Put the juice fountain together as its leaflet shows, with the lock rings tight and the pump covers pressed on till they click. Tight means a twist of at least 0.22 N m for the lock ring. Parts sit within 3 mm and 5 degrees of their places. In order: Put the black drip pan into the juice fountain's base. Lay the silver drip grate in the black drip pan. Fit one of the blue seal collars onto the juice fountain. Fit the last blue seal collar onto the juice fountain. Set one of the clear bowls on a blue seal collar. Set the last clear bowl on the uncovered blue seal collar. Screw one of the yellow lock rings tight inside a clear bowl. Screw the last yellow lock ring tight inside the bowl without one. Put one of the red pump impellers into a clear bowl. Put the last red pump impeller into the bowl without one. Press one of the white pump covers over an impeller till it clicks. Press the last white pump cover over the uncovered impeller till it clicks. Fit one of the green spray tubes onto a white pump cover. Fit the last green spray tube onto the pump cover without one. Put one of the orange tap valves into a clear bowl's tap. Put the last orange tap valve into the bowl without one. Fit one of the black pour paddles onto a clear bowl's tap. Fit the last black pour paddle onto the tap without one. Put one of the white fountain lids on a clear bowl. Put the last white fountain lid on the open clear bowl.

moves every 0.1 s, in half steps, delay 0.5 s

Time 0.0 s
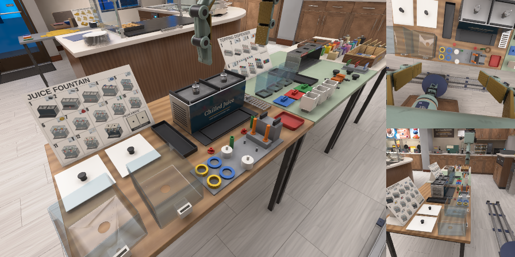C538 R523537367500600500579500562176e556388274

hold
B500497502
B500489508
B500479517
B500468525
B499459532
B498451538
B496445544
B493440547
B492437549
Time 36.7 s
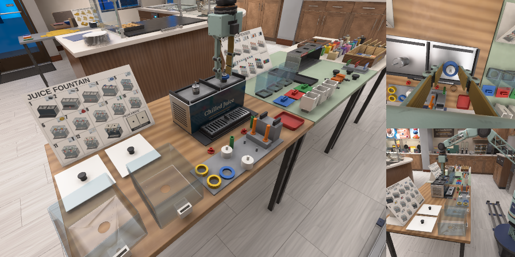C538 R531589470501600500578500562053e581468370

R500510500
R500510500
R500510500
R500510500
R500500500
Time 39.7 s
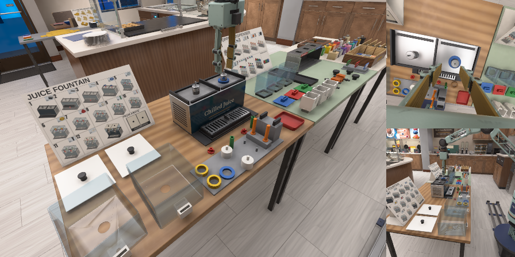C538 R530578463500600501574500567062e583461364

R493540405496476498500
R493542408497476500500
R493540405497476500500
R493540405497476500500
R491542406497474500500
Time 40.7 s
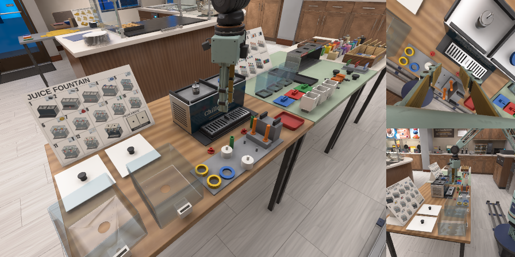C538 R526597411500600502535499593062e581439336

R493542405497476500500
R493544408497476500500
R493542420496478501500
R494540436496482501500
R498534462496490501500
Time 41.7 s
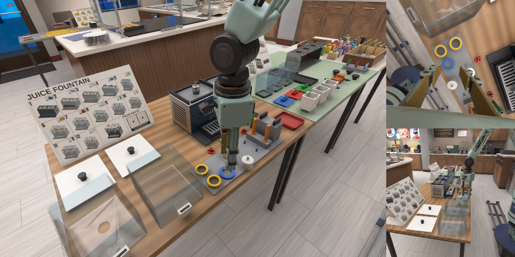C538 R522620363500600501492499600062e569436319

hold
R500506500500498500500
R500514500
R500526500
R501532501
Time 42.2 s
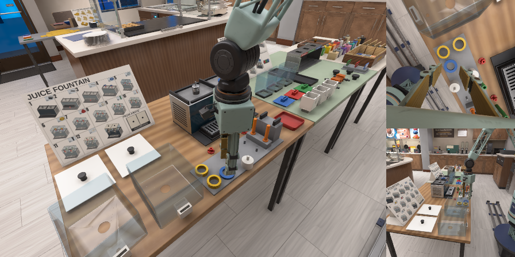C538 R522622362500600500491500600062e568437320

R500534500
R501530499
R500520500
R500512500
R500504500
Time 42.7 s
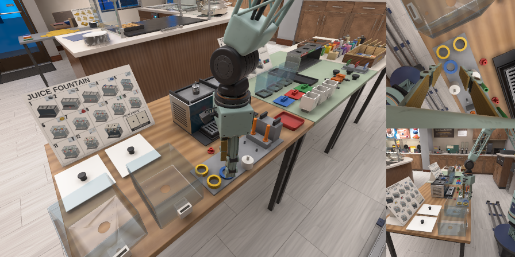C538 R522626362500600500491500600062e566439322

hold
hold
R500500500500500500482
hold
hold
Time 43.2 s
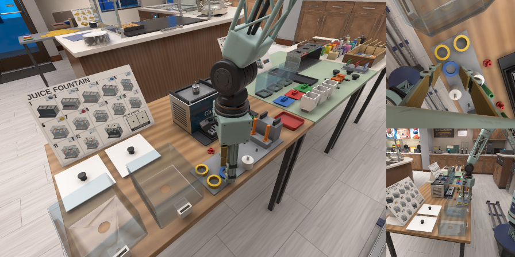C538 R522632362500600500491500600062e562443325

hold
hold
hold
hold
hold
R500492500
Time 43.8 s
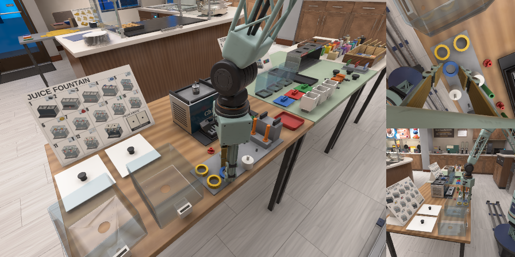C538 R522632362500600500491500600053e562443325

R500482500
R500468503
R498458507500502500500
R495448521499508499500
R488444540499514499500
R481444560499522499500
R477444574500526500500
R477446582500528500500
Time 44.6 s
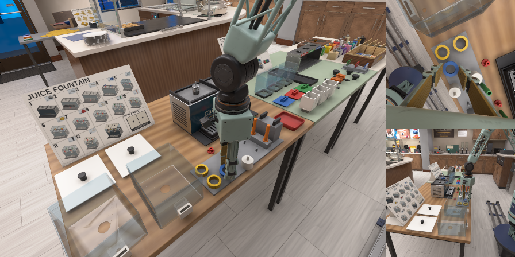C538 R522628362500600500491500600052e564440323

R475448586501530499500
R474450588503530500500
R475450586503528500500
R474450585503528500500
R472450586503530500500
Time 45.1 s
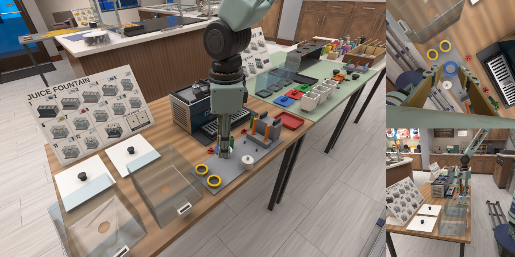C538 R518613374500600499506501600052e571437323

R475450586503530500500
R475450586503528500500
R475452586503530500500
R475450586503530500500
R472452586504530502500
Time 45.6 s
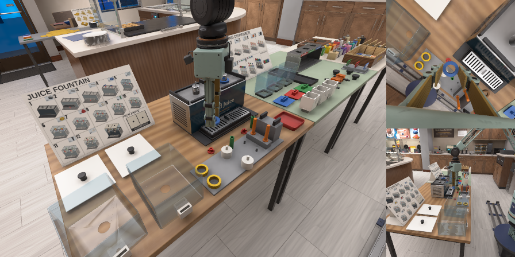C538 R511598398500600498534501594052e572440330

R472458586504528502500
R475476584503528500500
R477498577503526500500
R481522557504520502500
R488536535504512502500
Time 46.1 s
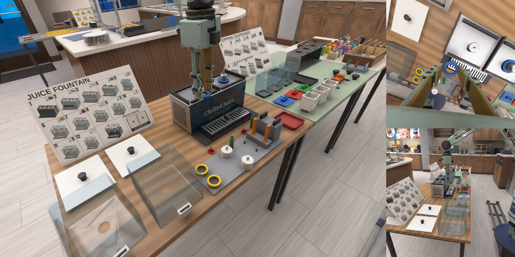C538 R504583421501600498559501581052e571447340

R493532517
R498522504
R501510499501500501500
hold
R500500500
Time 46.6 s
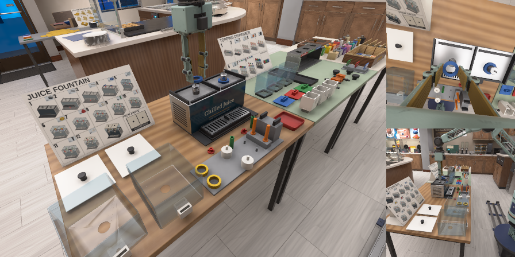C538 R498579441501600498577500564052e566460353

hold
hold
R500504500
R500508500
R500512500
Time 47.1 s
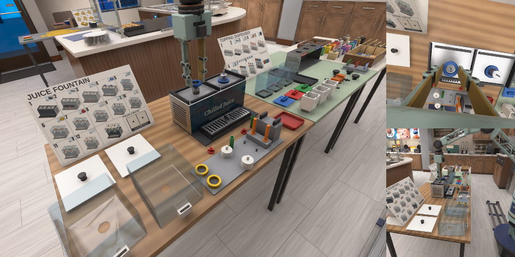C538 R497584444500600500578500562052e565462354

R500512500
R500512500
R500510500
R500510500
R500510500
